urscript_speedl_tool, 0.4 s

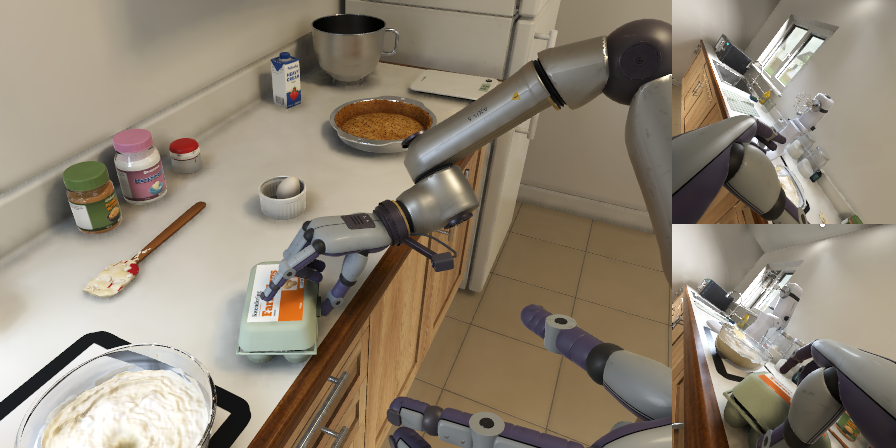R -55 505 545, -59 77 -23, -72 -63 -28, 54, tips 17 -1 137, 27 101 139, 6 36 98, -11 31 88. L 89 265 218, -64 21 73, 75 -1 66, 106, tips 17 12 136, 28 -115 137, 5 -116 138, -18 -116 134. Camera 1492, 0 58 82, 100 1 0

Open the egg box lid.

speedl(in_tool([-0.004, 0.046, -0.039, 0.00, 0.00, 0.00]), a=5) # right
rq_move(130) # right
set_thumb([-0.002, 0.003, 0.000]) # right
set_index([0.000, 0.000, 0.000]) # right
set_middle([0.000, 0.000, 0.000]) # right
set_ring([0.000, 0.000, 0.000]) # right
speedl(in_tool([0.000, 0.000, 0.000, 0.00, 0.00, 0.00]), a=5) # left
rq_move(0) # left
set_thumb([0.000, 0.000, 0.000]) # left
set_index([0.000, 0.000, 0.000]) # left
set_middle([0.000, 0.000, 0.000]) # left
set_ring([0.000, 0.000, 0.000]) # left
